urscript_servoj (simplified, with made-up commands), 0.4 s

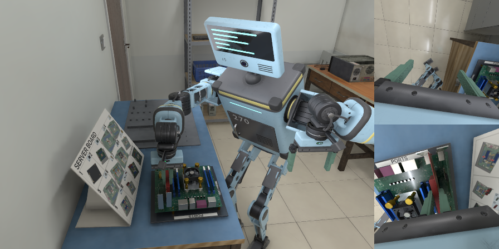R joints 124 -5 -83 38 -95 96 -8, 649 -10 104, 2 -2 -100, 78 -63 3, 13. L joints 149 76 -89 119 111 -112 93, 379 379 225, -1 0 -100, 71 -71 -1, 110. Torso joints 348. Base. Camera 1131 571 751, -62 -62 -48, -70 71 -1
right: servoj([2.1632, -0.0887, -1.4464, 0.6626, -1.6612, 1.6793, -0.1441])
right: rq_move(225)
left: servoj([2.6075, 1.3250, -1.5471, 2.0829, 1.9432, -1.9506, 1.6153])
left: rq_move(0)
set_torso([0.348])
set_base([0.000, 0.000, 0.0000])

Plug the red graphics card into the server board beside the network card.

right: servoj([2.1640, -0.0843, -1.4413, 0.6610, -1.6538, 1.6804, -0.1492])
right: rq_move(255)
left: servoj([2.6082, 1.3239, -1.5466, 2.0813, 1.9438, -1.9515, 1.6152])
set_base([0.000, 0.000, -0.0002])
